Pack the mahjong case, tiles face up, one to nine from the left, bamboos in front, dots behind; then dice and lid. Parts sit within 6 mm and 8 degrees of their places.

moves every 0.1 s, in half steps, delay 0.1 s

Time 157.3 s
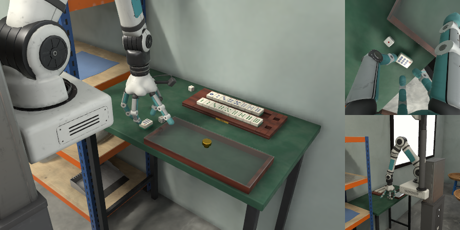C531 R477642484504600497417501444051t500466646i611464631m520528647r480527646l390464632e456485453

R501522498
R500524496
R500520496t500501500m499498500r501499500l497499497
R499510497t500504500m497496500r503496500
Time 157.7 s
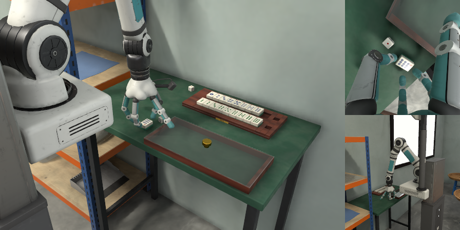C531 R477647484504600496417501444051t500466646i611464631m520528647r480527646l390464632e458488456

R501502498m497496500
Rt500504500m497496500r503496500
Rt500504500m498497500r502497500
Rt500501500i501500499r501499500l498499498
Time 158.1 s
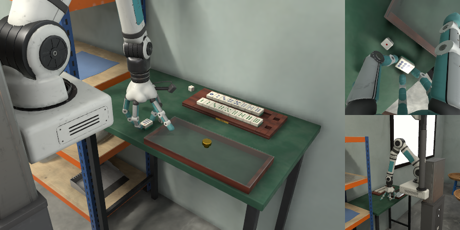C531 R477648484504600497417501444042t500470646i611464631m517524647r483524647l390464632e459489457

R499496497i500501500m499498499r500499499l499500499
R499482497501504498500t500501500m499497499r501499500
R505464498503512499500t500502499i500500499m499498499l500500499
R529448499505540498500i501499499l499500499
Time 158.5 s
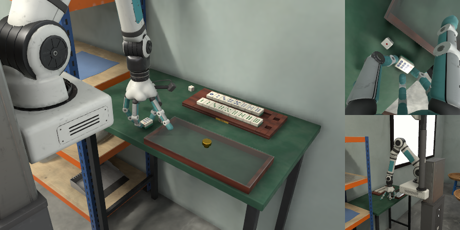C531 R477646484505600497416502446040t500471647i608465634m516522647r484522646l391465633e458488456

R556444503505570498500
R583452506507586499500
R601464509507590499500
R613476511507592499500
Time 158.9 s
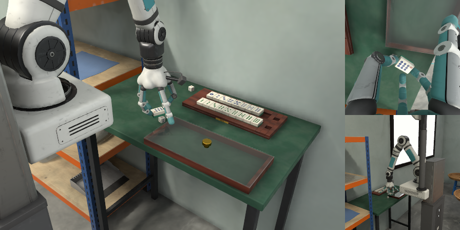C531 R491635485504600499400504494039t500472646i609465633m516523647r485521647l393466635e458483447

R620484511507592499500
R624490511509592500500
R627492510509592500500
R627496510509590500500
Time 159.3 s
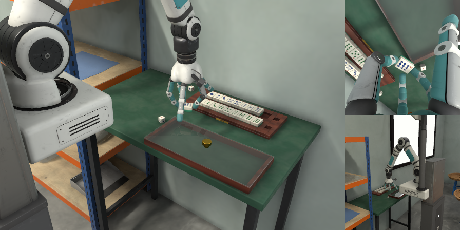C531 R516633488504600502419502559039t500472646i609465633m516523647r485521647l393466635e469486445

R627498510509590500500
R627498510509590500500
R627498510508590501500
R624500511510592502500
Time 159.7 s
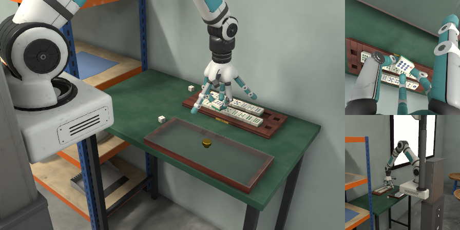C531 R544632491506600505474497596039t500472646i609465633m516523647r485521647l393466635e481495446

R622502510510592502500
R616504509510592502500
R610508509511590505500
R594516509511588505500
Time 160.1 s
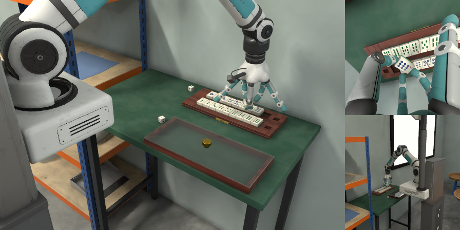C531 R569634493506600507540491591039t500472646i609465633m516523647r485521647l393466635e494508447

R576522507509582504500
R544522504507560503500
R517518501506536501500
R503510499503516499500
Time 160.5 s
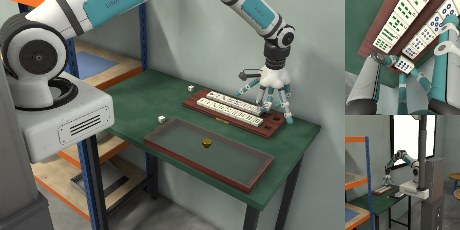C531 R583638495506599509580489559039t500472646i609465633m516523647r485521647l393466635e502522447

hold
hold
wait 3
R497496501
hold
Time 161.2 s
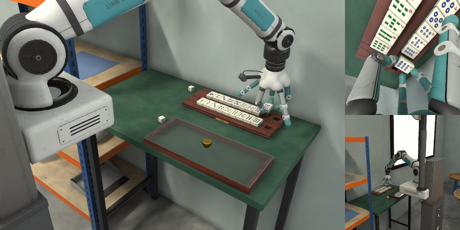C531 R583639495507599509583489555039t500472646i609465633m516523647r485521647l393466635e503523447

hold
hold
R499508497503498503500
R498518499507498505500
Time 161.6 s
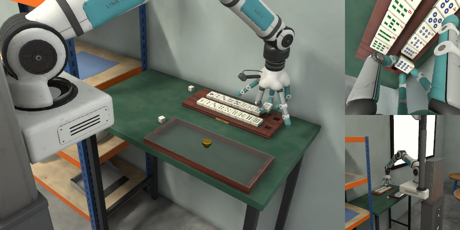C531 R583639495507599510582489555039t500472646i609465633m516523647r485521647l393466635e502523447

R498522499
R498516499
R495508496
R495502496499500502500
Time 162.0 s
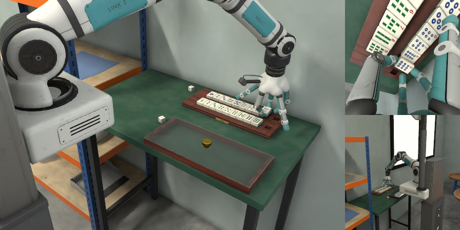C531 R583644495505599512582489556039t500472646i609465633m516523647r485521647l393466635e504526447

R498502499495500507500
R501506503490500509500t500501500l498499498
R503506503487500510500m500499500l499500499
R501502503490500509500t500499500m501500500l499500500
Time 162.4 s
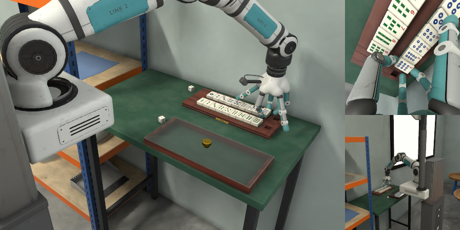C531 R583645495500600507583496556039t500471646i609465633m516523647r485521647l393466635e505530448

R499500502494500504500m501501500r499501500l499500499
Rt500499500
Rt500499500m501501500r499502500l500499500
Rt500497500m502503500r498503500l502500502
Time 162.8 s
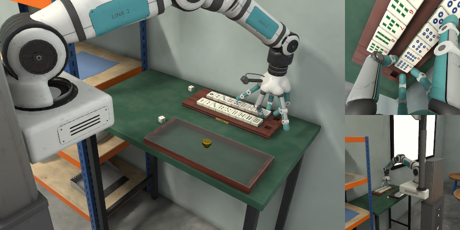C531 R583645495497600503583500556041t500470646i609465633m517524647r484522647l393466635e506535450

Rt500496500i501500499m503504500r496505500l498499498
Rt500498500i502499498l496499496
Rt500499500i503499497l494498495
R498488499m501500500
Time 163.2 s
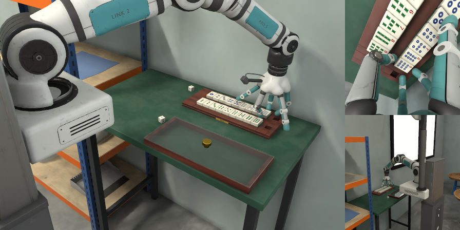C531 R583645495497600503583500556050t500467646i609465633m519527647r481527647l391465633e506535450

R496470500i504499496l497499497
R473458512500498500500t500503500m498496500r502497500
R433456534499496497500t500506500m495494500r504494500
R402466553497494497500t500509500m496496500r506492500
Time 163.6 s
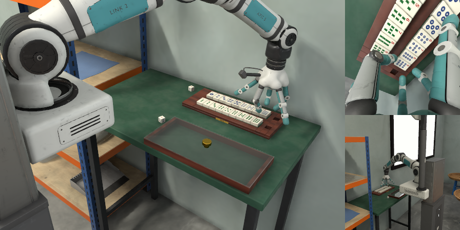C531 R579640497498600503582500557048t500468646i610464632m519526647r481526647l388464630e504530450

R389476565496494498500t500504500m496495500r503496500
R388490571498496499500t500504500m497496500r503496500
R391496574498496499500t500501499i502499498m498497499r501499499l501500502
R395498580498496499500t500501500i503499497r501499500l500499500
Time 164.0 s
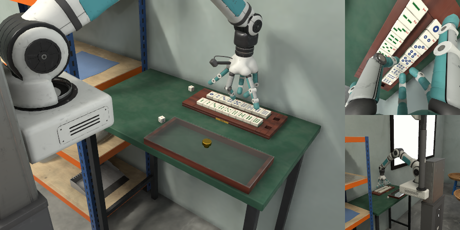C531 R556636512500600501580499560033t500475646i610465632m514520647r486520647l387464629e493516456

R399496587498494499500m499498499r501499499l501500500
R405498592t500501500i502499498r501499500l502501501
R410502596500496500500t500500501i503499497m500500501r500499500l498500499
R417510599498494499500t500501500m500499500r500499500l497499497
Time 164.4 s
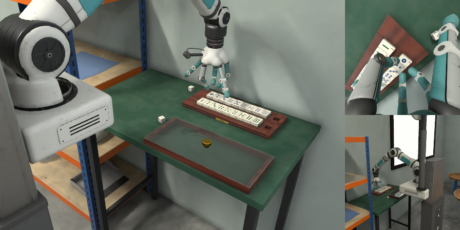C531 R535636531501600500578500562030t500476646i609464632m513518646r487519646l391465633e482514466

R423518595498494499500i502500498l498499498
R440526576498496499500t500501500i504499496m500501500l498499498
R465528546m500501500
R485522520502498501500i502499498l499500499
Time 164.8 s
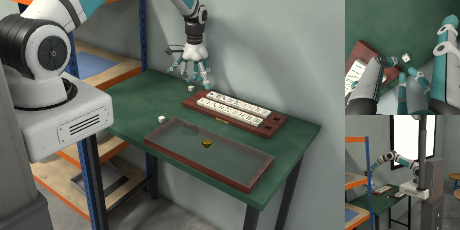C531 R521640549502600497576500565030t500477647i609465633m513518646r486518646l388463630e474522477

R496510505i502499498
hold
Ri504499496
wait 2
Ri502499498
R502498495
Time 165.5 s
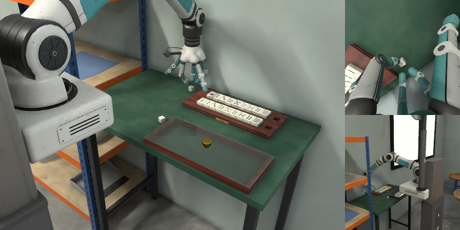C531 R520643551502600498575500566030t500477647i610465632m513519646r486518646l387463629e474525478

hold
Ri504499496
hold
hold
R501510498
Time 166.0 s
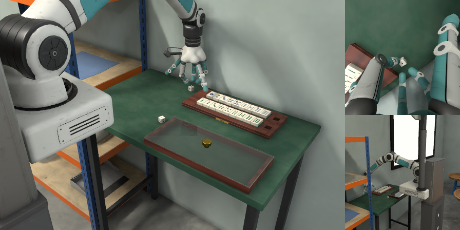C531 R520643551502600498575500566030t500477647i610465632m513519646r486518646l387463629e474525478

R501522498500502500500
R501526498
R501518498t500502500i503499497m500499500r501500500
R500510496t500505500m498496500r503497500
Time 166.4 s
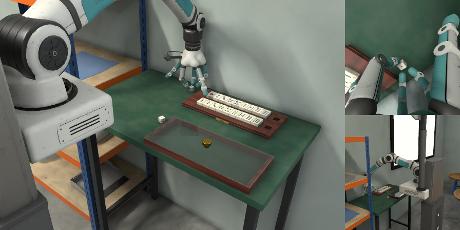C531 R520647551502600498576500565030t500477647i610465632m513519646r486518646l387463629e475527479

Rt500505500
Rt500505500m497496500r502496500
Rt500501500m498498500r501498500
Rt500502499i502499498m499499499r501499499l502501502
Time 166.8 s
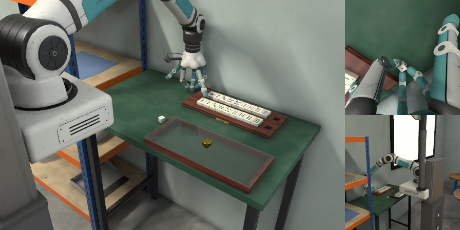C531 R520648551502600498576500565021t500483647i610465632m511515647r489515646l387463629e475528479

R499494497i501500499l504501504
R499480497t500503498i500499500m499499499r501499499l505502504
R506462492t500503499l504501503
R531444470504496500500i500500499
